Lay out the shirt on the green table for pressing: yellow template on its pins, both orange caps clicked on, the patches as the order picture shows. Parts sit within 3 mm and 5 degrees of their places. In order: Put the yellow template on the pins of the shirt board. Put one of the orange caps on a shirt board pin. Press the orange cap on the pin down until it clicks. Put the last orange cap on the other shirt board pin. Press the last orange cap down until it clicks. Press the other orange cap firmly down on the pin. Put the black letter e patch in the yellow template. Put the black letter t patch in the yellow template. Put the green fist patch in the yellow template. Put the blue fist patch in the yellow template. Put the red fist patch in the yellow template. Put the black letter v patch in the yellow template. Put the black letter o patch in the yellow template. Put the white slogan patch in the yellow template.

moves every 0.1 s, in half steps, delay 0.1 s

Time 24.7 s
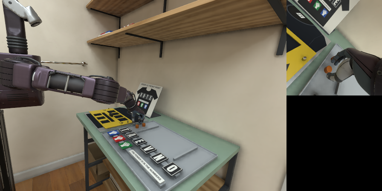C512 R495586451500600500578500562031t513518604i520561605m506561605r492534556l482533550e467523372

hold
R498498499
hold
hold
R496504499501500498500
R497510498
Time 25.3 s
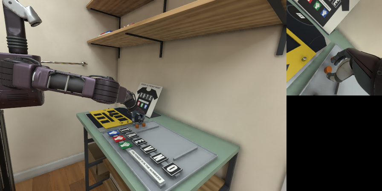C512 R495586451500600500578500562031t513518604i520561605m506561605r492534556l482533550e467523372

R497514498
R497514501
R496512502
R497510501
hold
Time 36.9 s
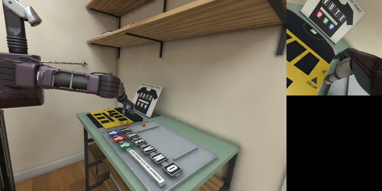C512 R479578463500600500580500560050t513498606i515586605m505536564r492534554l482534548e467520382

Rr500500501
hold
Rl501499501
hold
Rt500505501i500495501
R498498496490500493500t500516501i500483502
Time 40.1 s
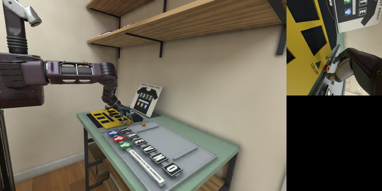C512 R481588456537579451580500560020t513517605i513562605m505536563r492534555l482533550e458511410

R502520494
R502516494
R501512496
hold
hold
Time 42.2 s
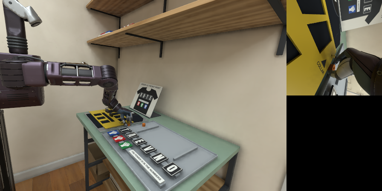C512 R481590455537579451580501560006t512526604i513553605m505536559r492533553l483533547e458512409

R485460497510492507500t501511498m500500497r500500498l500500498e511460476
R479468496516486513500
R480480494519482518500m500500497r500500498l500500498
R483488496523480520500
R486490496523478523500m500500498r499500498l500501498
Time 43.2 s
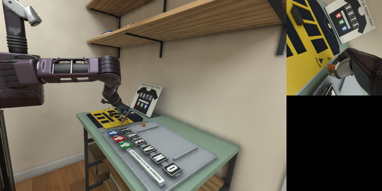C512 R474582454516598489556501583007t512526605i513554605m505537553r492534548l482534543e467504382

R486498496517478528500t502511497r499501499l500501500
R486498496516478530500
R486498496514480529500e502508465
R485498497513480528500e501510469
R485500497512478529500e500504478
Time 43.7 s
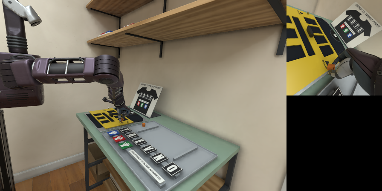C512 R469582453489599503537501593007t513526605i513554605m505537553r491535547l482535543e468505372

R487500498512478529500e501508488
R490500501512480529500e502536479
R487500501509480530500
R484502499508478532500
R484500499508476532500
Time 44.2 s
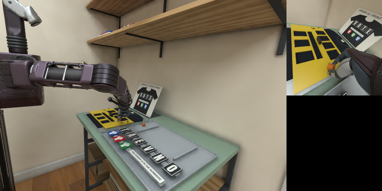C512 R466582453464593506521501598007t513526605i513554605m505537553r491535547l482535543e468515367

R484502499508476532500
R483502501505476532500
R483504501503478531500
R484504502502478533500
R484504502501478532500
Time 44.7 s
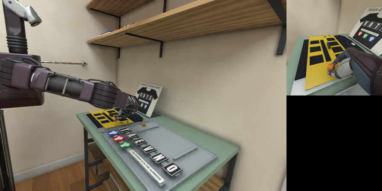C512 R462583452439579500501501600007t513526605i513554605m505537553r491535547l482535543e466529371

R484508502500480529500
R484514502498484521500
R487514501498490513500
hold
hold
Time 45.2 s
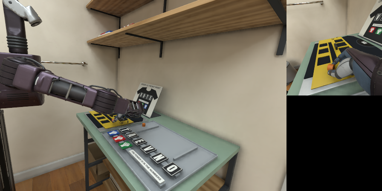C512 R459585452427568491489500599007t513526605i513554605m505537553r491535547l482535543e464535379

hold
R497508501
R497516501
R497516501
R497510501
hold
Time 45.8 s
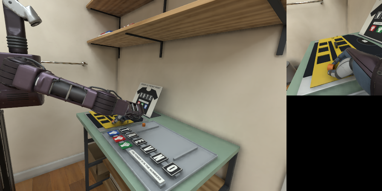C512 R459588452427568491489501599007t513526605i513554605m505537553r491535547l482535543e463537380

hold
hold
Rt501505499i501495499
Rt499500500i500499500
Rt500498500i500502500
Rt500496500i500504500
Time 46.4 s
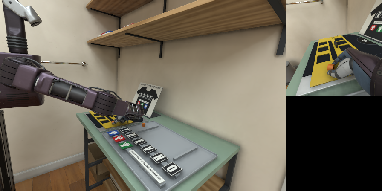C512 R459588452427568491489501599009t512524605i513555606m505537553r491535547l482535543e463537380

Rt500490499i500509499m500500502r500500501l500500501
Rt500492499i500508500m500499504r500499505l500499503
Rt500495499i500504500m500500505r500499504
Rt500499500m500500505l501498504
Ri500499500m500500505r500500502l500500503
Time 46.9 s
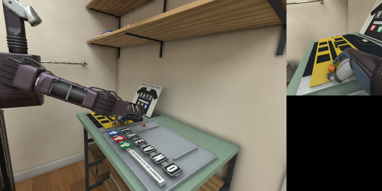C512 R459588452427568492489501599021t512516604i513562605m505537559r491534551l482533547e463537380

R497498501i500499500
R497494501m500500503r500500502l500500501
R497490501r500500502l500500501
R496488499501500491500m500500501e508482488
R493488500504500476500r500500502e512468474
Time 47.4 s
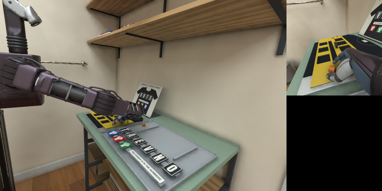C512 R459587452428569492489501599020t512517605i513562605m505537562r491534554l481534549e464535379

R491490499504500464500l501500501
R491490499502500461500
R491490499502500461500
R490490501505500460500l500499500
R488492499505500460500
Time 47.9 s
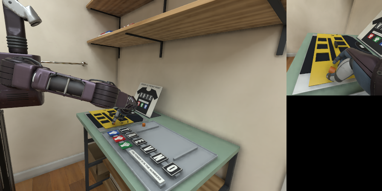C512 R458585452458591495489500599020t512517605i513562605m505537562r491534555l482533550e467525371

R488492499504500462500
R491492499503502459500
R490494501503502459500e506434506
R490496501502500461500e502434511
R488498499502498461500e500450514
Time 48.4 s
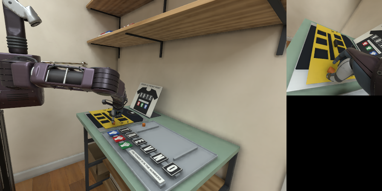C512 R457584452489599498490501600020t512517605i513562605m505537562r491534555l482533550e468511370

R488498499502498461500e499480504
R488500499505500460500e501508496
R493500500505502460500e501530491
R492498502506500458500
R492502502503500459500
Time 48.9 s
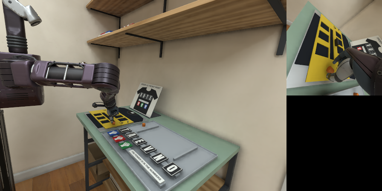C512 R456584452523597502490500599020t512517605i513562605m505537562r491534555l482533550e468513370

R492500502503500459500
R490500501503500459500
R490500501503500459500
R490502501503500459500
R490502501505500460500
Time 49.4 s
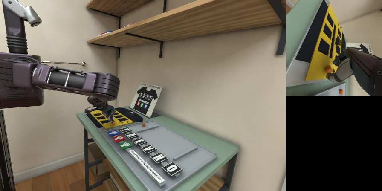C512 R455584452555583505490500600020t512517605i513562605m505537562r491534555l482533550e467521374

R492502502504500469500
R496500499502500482500
R497500501
hold
hold
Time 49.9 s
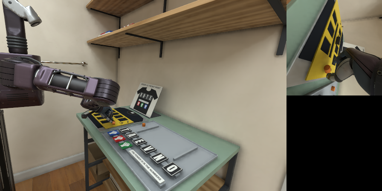C512 R454584452567574507490500599020t512517605i513562605m505537562r491534555l482533550e467525376

hold
hold
R499502502
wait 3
R503502499497504501500
R506506499497506501500
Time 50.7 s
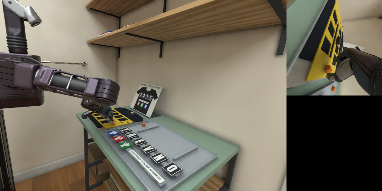C512 R455585452567574506491500600020t512517605i513562605m505537562r491534555l482533550e467526377

R507510500e499500504
R506514499e499502502
R504514501
R502514501
hold
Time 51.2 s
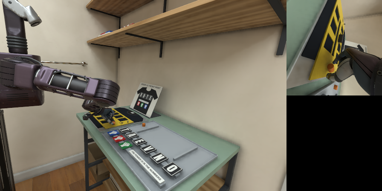C512 R457588451567574504493501600020t512517605i513562605m505537562r491534555l482533550e466527377

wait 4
R499498502
hold
hold
hold
Rt500513500i500488500
hold
Rt500512500i501488500
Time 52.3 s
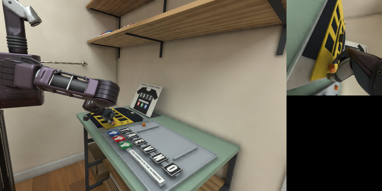C512 R457588452567574504493501600012t512522605i512557606m505537562r491534555l482533550e466527377

Rt501505498i501495498m500500499
Rt501508497i501491497m500500497r500500498l501501498
Rt501509496i501491496
R500490500t501511497i502490497m500500497r500500497
R502474501m500500497l500500498
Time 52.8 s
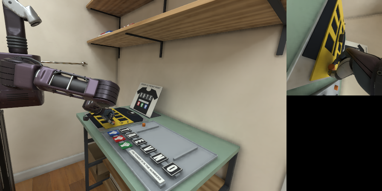C512 R457588452567574504493501600007t512526604i513553605m505537559r492534553l482534548e466526377

R507466504500502507500r500500498
R514472507498506521500
R519480510498508532500m500500497r500500498l500500498
R522486510500510536500
R522490510502510537500
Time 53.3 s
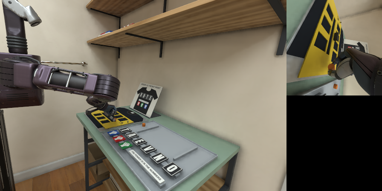C512 R460582453554584501497501600007t513526604i514553605m505537556r492534551l482534546e468519374

R522492510502508537500m500500498r500501498l500501498e503468485
R522492510502508537500
R522494510502510537500
R521496509503510538500m500501499r500501498l500501499
R521498509505510537500
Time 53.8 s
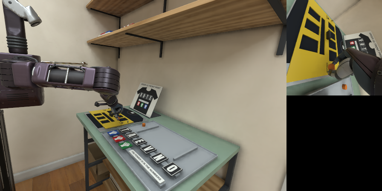C512 R465581455524597499505500600007t512526604i514553605m505537554r492535549l482535543e468513372

R522498510505510537500
R521498509505510537500
R522498510506510538500
R523500508507510536500
R523500508507510536500
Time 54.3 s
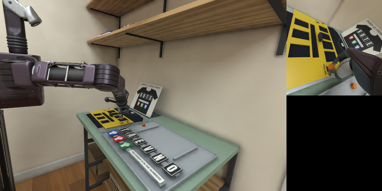C512 R470581458491600502514499599007t512526604i514553605m505538553r492535547l481535543e468513372

R519500508507510536500
R519500508507510536500
R519502508509510537500t502510497i501490497r500501500
R521502509510510535500
R521504509510510535500
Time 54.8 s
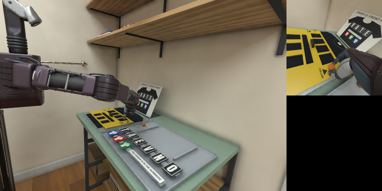C512 R475581460460591511523499597007t513526604i513553605m505538553r492536547l481535543e467525373

R520504506510510535500
R517506507512510537500
R517508507512510532500
R513514506512508529500
R508514503509506523500
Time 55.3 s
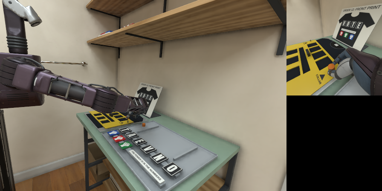C512 R480582462436573523532498595007t513526604i513553605m505538553r492536547l481535543e464536379

R502508501504504512500
hold
hold
hold
R498506499
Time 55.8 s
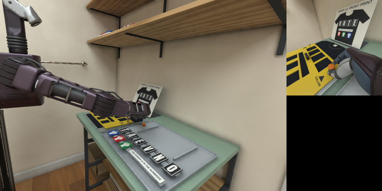C512 R481583463431567526534498594007t513526604i513553605m505538553r492536547l481535543e463538380

R498512499
R497512501
R499510502
R497508501
R497508501
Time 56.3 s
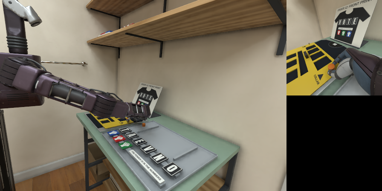C512 R481586462431567526534498594007t514526604i513553605m505538553r492536547l481535543e462539381

R497508501
R497508501
hold
hold
hold
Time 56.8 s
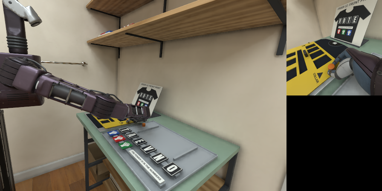C512 R481588462431567526534498594007t514526604i513553605m505538553r492536547l481535543e462540382

Rt500505499i500495499
Rt500499500i500499500
Rt500498500i500502500
Rt500496500i500504500
Rt500494500i500507500m500500502r500500501l500500501
Ri500505500m500499506r500500503l501498504
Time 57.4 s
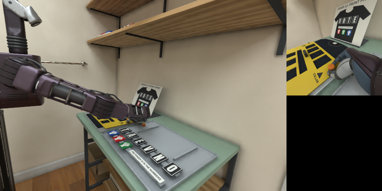C512 R481588462431567526534498594012t513523605i513556606m506538553r492536547l481535543e462540382

Rm500498506r500499504l500499503
Rm500499506r500497504l501498504
Rt499500500m500500504r500498504l500500503
Rr500499504
Rm500500502l500500501
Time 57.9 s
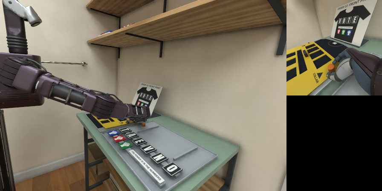C512 R481588462431567526534498594017t513518605i513560606m506536561r492534553l482533548e462540382

R497498501l500500501
R497494501
R497488501
R496484502497502493500
R493484503492504480500l501499501
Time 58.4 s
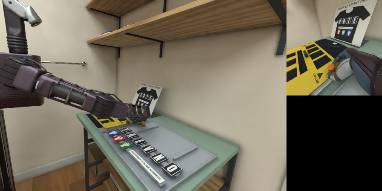C512 R481586462431568526534498594017t513519605i513561606m506536562r492534555l482534549e463539380

R492484502486506467500
R492484502485506464500
R493484503485506464500e516438479
R493486503483506465500
R493488503481506463500
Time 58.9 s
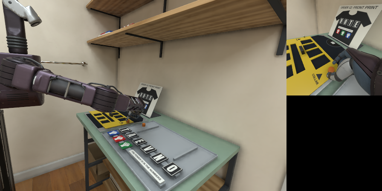C512 R480584463454587521539498592017t512519605i513561606m506536562r492534555l482533550e467525374

R491492503483506465500
R491494503483508465500
R492498502482508466500e498428535
R491498503480506465500e497458527
R491498503480508465500e496478524
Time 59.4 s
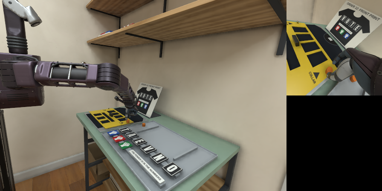C512 R479583463487599506544500590017t512519605i513561606m506536562r492534555l482533550e467508380

R495496504486508471500e497490522
hold
hold
hold
hold
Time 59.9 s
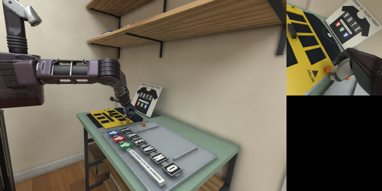C512 R480583463500600500547500588017t512519605i513561606m506536562r492534555l482533550e467507383

Rt500506500i499494500
hold
Ri500494500
Rt500505500i501493500
Rt500505500i501493500
Rt500505500i501493500
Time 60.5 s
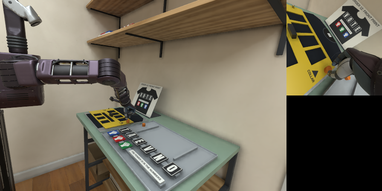C512 R479583463500600500547500588006t513526605i513552606m506536562r492534555l482533550e467507383

Rt500505500i501493500
Rt500505500i501493500
Rt500505500
Rt500506500
Rt500505498i500495498
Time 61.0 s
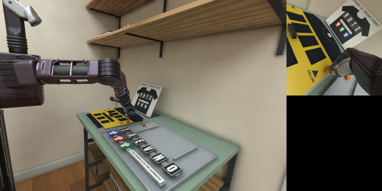C512 R479583463500600500547500588000t513532605i514543605m506536562r492534555l482533550e467507383

R497504501t502518492i503482492m500500498r500500499l500500499
R497508501t503522489i505476488m500500497r500500497l500500498
R499512502t502513495i503486494l501500498
R499514502t501502499i501496499m500500497l501500498
R497520501t503509496i502490496m500500497r500500498l500500498
